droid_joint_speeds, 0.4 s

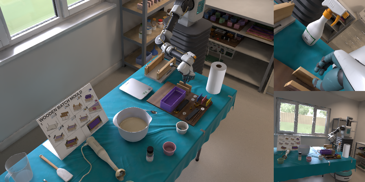R joints 13 55 81 90 -104 -100, 348 -470 97, 0 0 -100, -14 99 0, 14, tips 15 32 125, 23 61 126, 6 61 125, -10 40 66, -22 39 59. Torso joints 368. Base. Camera 1229 -1842 1434, -53 52 -67, 70 72 0

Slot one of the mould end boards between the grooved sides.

[-0.02, 0.01, 0.00, 0.01, 0.01, -0.01, 0.86, 0.000, 0.000, 0.000, 0.000, 0.000, 0.000, 0.000, 0.000, 0.000, 0.000, 0.000, 0.000, 0.000, 0.000, 0.000, 0.000, 0.000, 0.000, 0.000]
